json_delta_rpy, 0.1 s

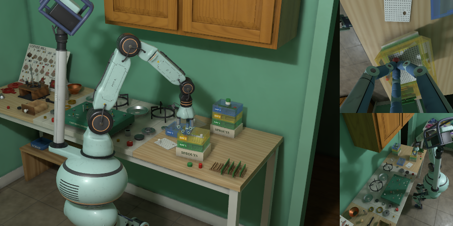R 284 -286 129, 0 -1 -100, 72 -70 1, 1, tips 0 -7 147, 8 5 148, -8 5 147. Base. Camera -1435 -1264 1116, 77 48 -41, 53 -85 0

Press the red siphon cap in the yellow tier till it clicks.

{"arm": {"position": {"x": 0.4, "y": -0.1, "z": -2.1}, "grip": 0.00, "thumb": {"thumb_x": 0.0, "thumb_y": 1.2, "thumb_z": -1.8}, "index": {"index_x": -3.1, "index_y": -1.8, "index_z": -2.5}, "middle": {"middle_x": 2.3, "middle_y": -1.4, "middle_z": -2.1}}}
